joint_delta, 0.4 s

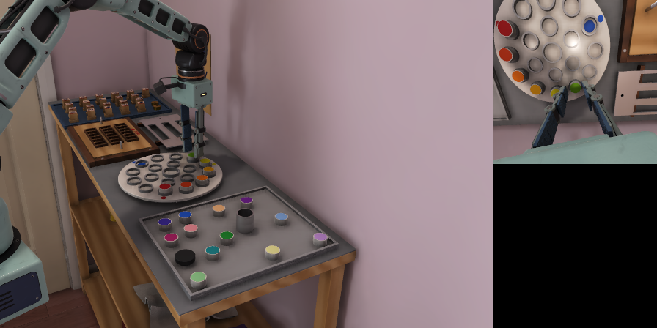R joints -26 49 -16 71 14 62 11, 614 178 55, 0 0 -100, 4 100 0, 36. Torso joints 335. Camera -102 -724 568, 64 63 -44, 71 -70 3

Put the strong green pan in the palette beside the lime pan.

R519433495584490483466500
